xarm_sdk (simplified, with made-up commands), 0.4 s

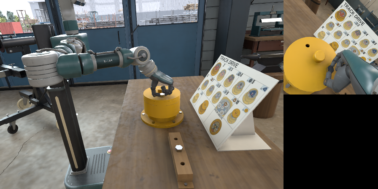R 471 -381 133, -1 1 -100, 99 11 -1, 9, tips 21 30 106, 18 63 108, 6 44 71, -9 40 62, -21 39 56. Base. Camera 305 -1056 453, 10 91 -40, 99 -13 -6
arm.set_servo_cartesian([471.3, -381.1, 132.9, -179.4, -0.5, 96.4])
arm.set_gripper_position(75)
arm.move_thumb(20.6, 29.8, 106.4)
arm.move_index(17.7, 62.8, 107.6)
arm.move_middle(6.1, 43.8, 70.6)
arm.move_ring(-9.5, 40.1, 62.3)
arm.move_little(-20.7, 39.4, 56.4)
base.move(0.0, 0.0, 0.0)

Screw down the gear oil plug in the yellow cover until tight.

arm.set_servo_cartesian([469.4, -379.0, 130.9, -179.5, 0.4, 51.3])
arm.set_gripper_position(0)
arm.move_thumb(20.6, 57.1, 90.3)
arm.move_index(23.7, 35.9, 88.7)
arm.move_middle(6.2, 43.8, 66.6)
arm.move_ring(-9.4, 40.1, 58.4)
arm.move_little(-20.7, 39.7, 53.6)
base.move(-0.1, 0.0, 0.0)
